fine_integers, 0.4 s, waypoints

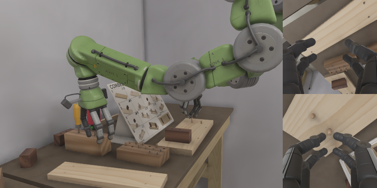R 558 -372 66, 9 -5 -99, 46 89 0, 13, tips 18 -15 147, 18 15 147, -18 13 146, -18 -13 147. L 459 301 161, -2 -14 -99, 97 -22 1, 57, tips 18 37 146, 18 -37 146, -18 -36 146, -18 37 146. Base. Camera -170 782 420, 67 -72 -17, -74 -68 -4
55833,-37180,6586,7243,29509,-377,1336,1800,-1477,14687,1842,1459,14671,-1842,1336,14636,-1842,-1317,14653,45911,30086,16102,23820,18985,-1594,5721,1832,3668,14648,1842,-3652,14623,-1842,-3626,14634,-1842,3699,14620,0,0,0

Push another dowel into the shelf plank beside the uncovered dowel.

55825,-37176,6572,7251,29513,-371,0,1798,-478,14693,1842,684,14679,-1842,552,14671,-1842,-506,14691,45922,30062,16099,23815,18979,-1606,5766,1833,3692,14651,1842,-3685,14627,-1842,-3659,14637,-1842,3733,14623,7,-9,0
